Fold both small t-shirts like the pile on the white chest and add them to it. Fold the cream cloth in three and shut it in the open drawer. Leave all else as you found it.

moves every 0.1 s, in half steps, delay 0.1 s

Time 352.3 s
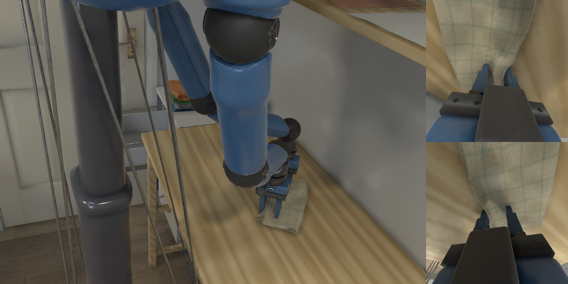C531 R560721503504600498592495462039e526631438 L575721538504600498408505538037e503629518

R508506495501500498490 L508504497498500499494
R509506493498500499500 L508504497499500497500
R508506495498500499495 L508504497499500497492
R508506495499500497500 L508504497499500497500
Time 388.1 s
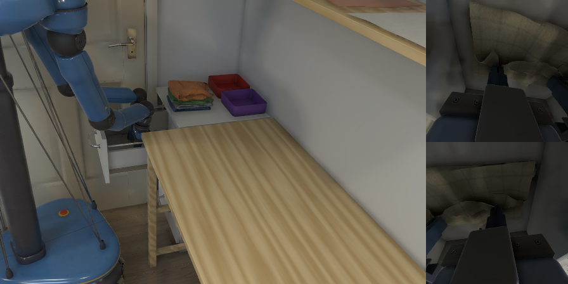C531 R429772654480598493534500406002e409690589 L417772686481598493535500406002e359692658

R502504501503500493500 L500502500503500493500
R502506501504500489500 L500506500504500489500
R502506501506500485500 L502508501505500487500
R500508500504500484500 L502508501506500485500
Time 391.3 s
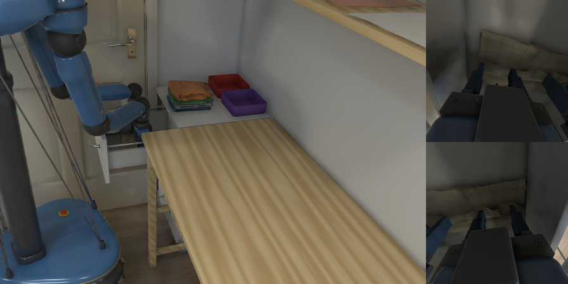C531 R437767655500600500534500406061e406693583 L424767691500600500534500406061e353694655

R536498513500500500505 L536498512500500500506
R528498511 L529500509
R519500507 L519500507
R509500504 L509498504
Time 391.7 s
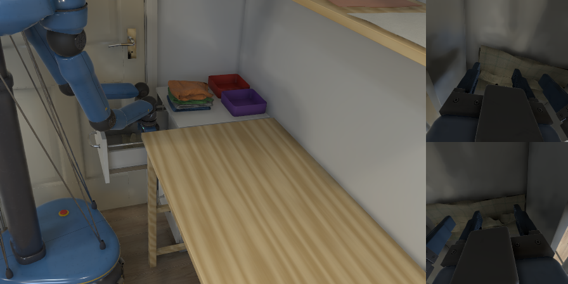C531 R444767658500600500534500406072e410690588 L431767693500600500534500406072e360691659

hold
hold
hold
hold
R498504499 L500506500
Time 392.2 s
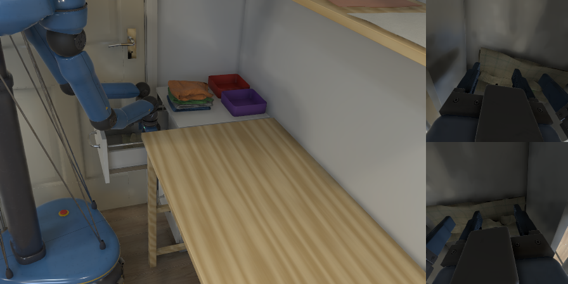C531 R445767658500600500534500406072e410690588 L432767694500600500534500406072e362691659

R498510499 L498510499
R498514499 L498514499
R498516499 L498518499
R498518499 L500518500
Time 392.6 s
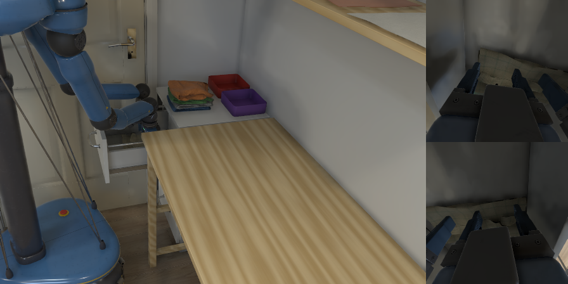C531 R445769658500600500534500406072e411690589 L432769693500600500534500406072e362691660

R498520499 L498518499
R496518499 L496518499
R494516498 L493516497
R494512500 L493512497
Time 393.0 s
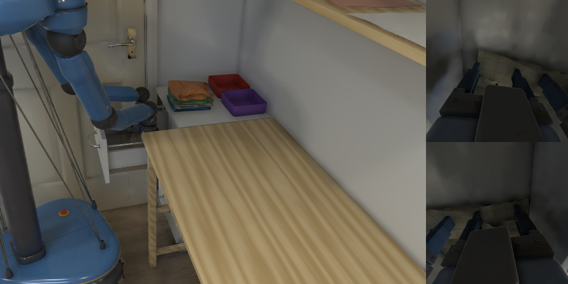C531 R444773658500600500534500406072e411689590 L431773693500600500534500406072e363690660

R493508497 L493508497
R491502496 L493504497
R489500496 L489500496
R485500494 L483500494
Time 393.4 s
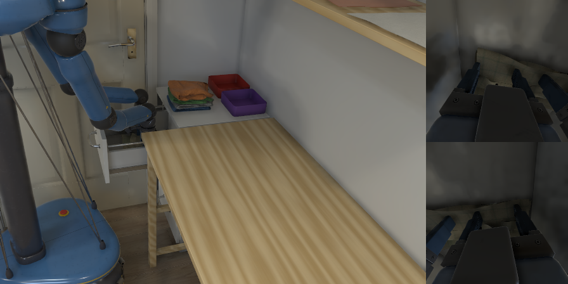C531 R442775657500600500534500406072e410690589 L430775693500600500534500406072e361691659

R480500490 L479500492
R478500491 L479498492
R478500491 L478500491
R478500491 L479500492
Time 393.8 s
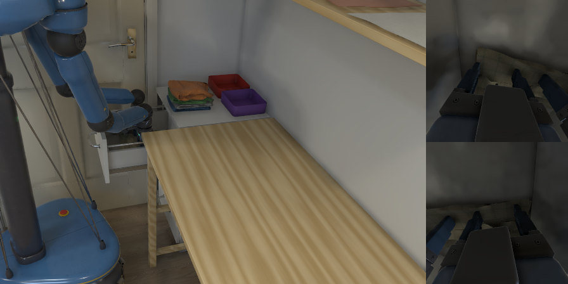C531 R438775656500600500534500406072e408691587 L426775691500600500534500406072e357692657

R479500492 L479500492
R479500492 L479500494
R478500491 L477500493
R479500492 L478500491
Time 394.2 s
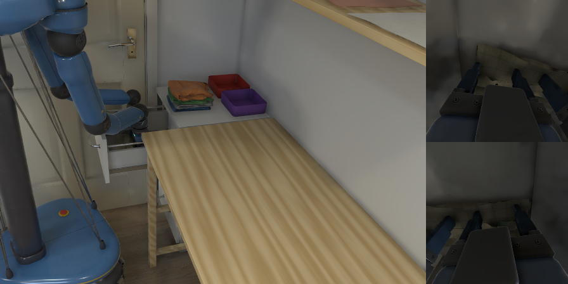C531 R434775654500600500534500406072e405692583 L421775690500600500534500406072e352694655

R479500492 L478500491
R478500491 L479498492
R478500491 L478500491
R479498492499500504500 L479498492499500504500
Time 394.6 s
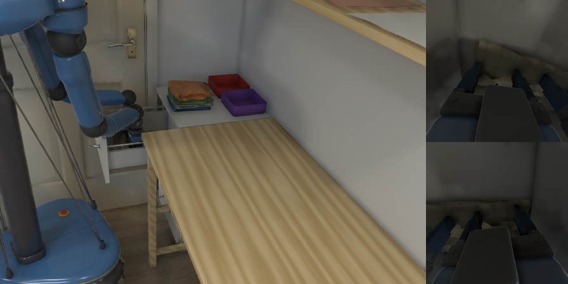C531 R429775652500600500534500406072e403693580 L416775688500600500534500406072e347695653

R478496491497500507500 L478496491497500507500
R478494491496500509500 L479494492496500509500
R479494492496500509500 L479494492496500509500
R482492495496500511500 L483492494496500511500
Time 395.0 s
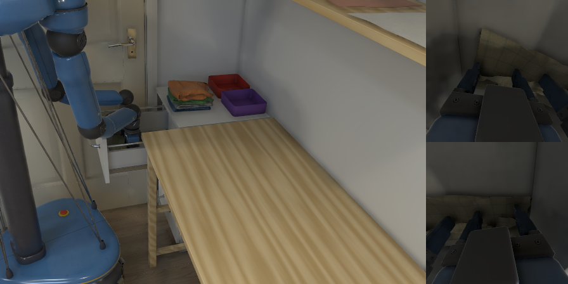C531 R424775650496600498534500406072e402694579 L411775686496600499534500406072e345696652

R486490497496500511500 L485492494495500513500
R489490496498500512500 L489490496496500511500
R491488496498500512500 L491488496496500511500
R494484498497500507500 L494484498497500507500
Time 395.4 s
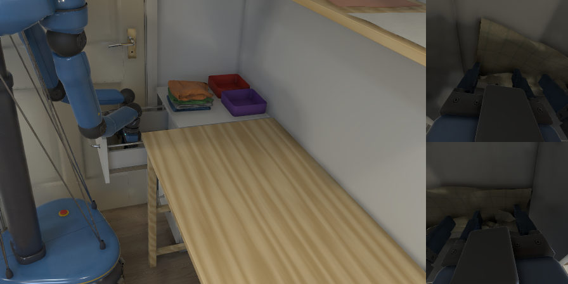C531 R421773649487599496534500406072e403694579 L408773685487599495534500406072e346695652

R498482499 L498482499
R503480499 L502480501
R503478499 L504478501
R502482501 L503482499
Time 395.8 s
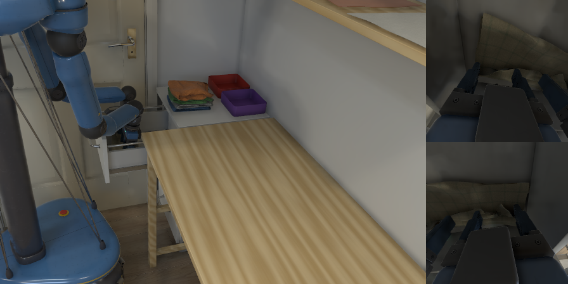C531 R420769649484599494534500406072e403694579 L407769685484599494534500406072e347695653

R502488501 L503488499
L500494500
hold
hold
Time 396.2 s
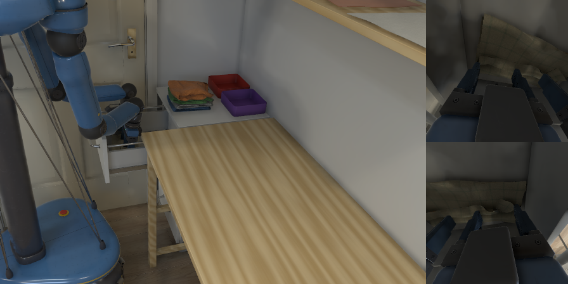C531 R420766649484599494534500406072e403694579 L408766685484599494534500406072e346695652

hold
R504500501501502498500 L508500501501502498500
R510502502502506494497 L518502503502506494496
R515504499501508492500 L526504505504508491500
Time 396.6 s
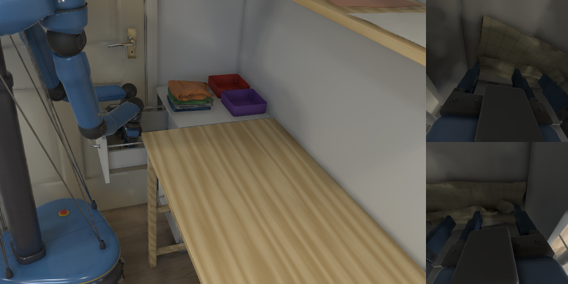C531 R421766649485599495533500405072e403694579 L409766685485599495533500406072e347695653

R517504500502510488500 L530504505502510488494
R519504501504512489500 L532504506502510488500
R519504501504512489495 L532504506504510489500
R519506501503510486500 L531506503504512489500
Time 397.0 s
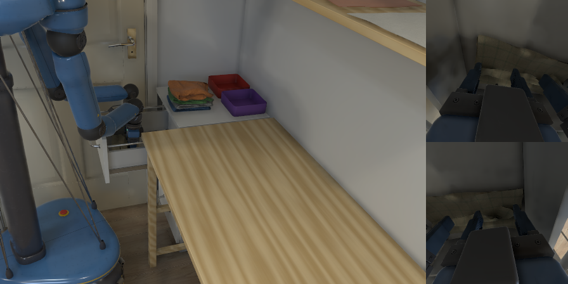C531 R425767650493600498525500403064e402694577 L416767686493600498526500403066e348695653

R516510502502510488500 L528510504502512488500
R511518500503506493500 L520518503501506492500
R508526501501502496500 L512524502501502496497
R504524500 L506522500501500498497
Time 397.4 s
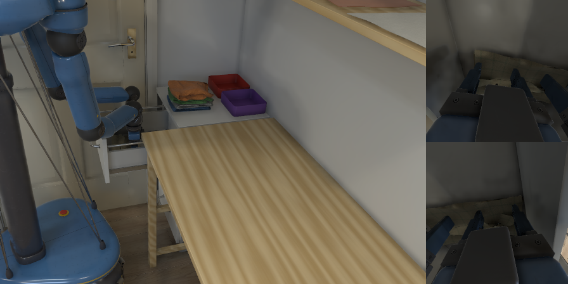C531 R428771650500600500519500402064e402695576 L421771687500600500520500402066e350694654

R502516501 L502518501500500500500
R500514500 L500514500
R500512500 L500512500
R500510500 L500512500
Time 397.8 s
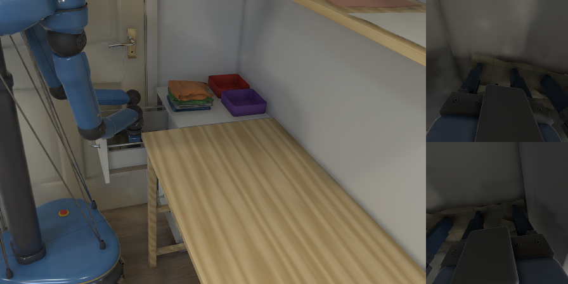C531 R429775650500600500519500402064e402694577 L422775687500600500519500402063e352694654

R501512498 L500510500
R506510500 L503508503500498500500
R514508503497498501500 L509508505500496500500
R521508508497494501500 L515506510500494500500
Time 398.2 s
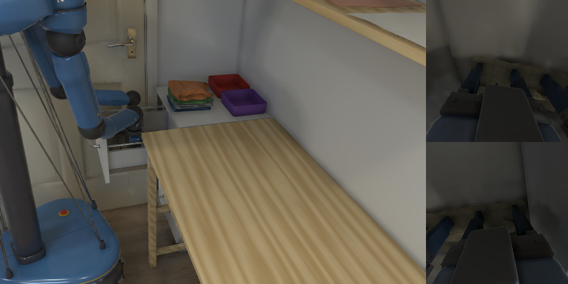C531 R430775650500600501519501402065e403694578 L422775687501600500520500402063e353694655

R525508512500494500500 L518506513499494502500
R529506513500494500500 L518506513499494502500
R532506512499492502500 L518506513500492500500
R529508513499492502500 L518506513500492500500
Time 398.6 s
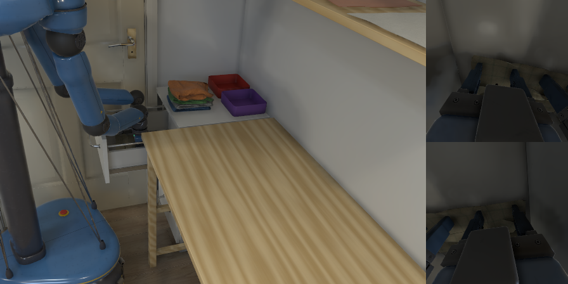C531 R435776653500600500524500403064e405693583 L426775690501600500525500403063e357692657

R529506513500494500500 L518506513499494502500
R529506513500494500500 L518506513499494502500
R529506513500492500500 L520506514500492500500
R529506513500492500500 L518506513500492500500
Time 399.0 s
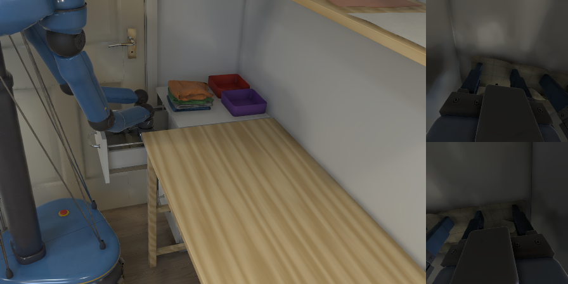C531 R441775657500600500529500404064e409690588 L431775692500600500530500404063e362691659

R527506513500494500500 L517506513499492502500
R522506510500496500500 L513506511
R517506506500496500500 L510506508500496500500
R510500502 L505500504
